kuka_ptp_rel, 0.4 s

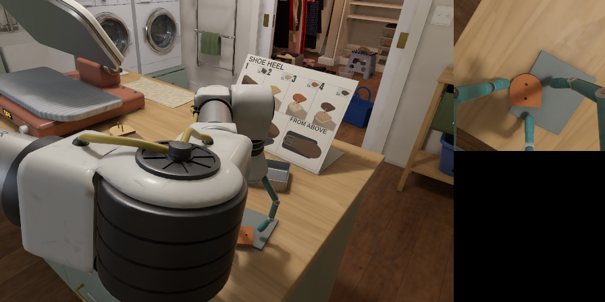R joints 77 74 -88 113 82 -82 33, 494 -423 36, 0 0 -100, 99 12 0, 69, tips 0 -41 199, 36 21 200, -35 21 200. Torso joints 427. Base. Camera 44 -702 543, 69 51 -51, 61 -79 4

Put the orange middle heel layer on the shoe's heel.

PTP_REL {A1 -0.51, A2 0.25, A3 -0.14, A4 0.08, A5 -0.24, A6 0.58, A7 1.38}
GRIP(69.7)
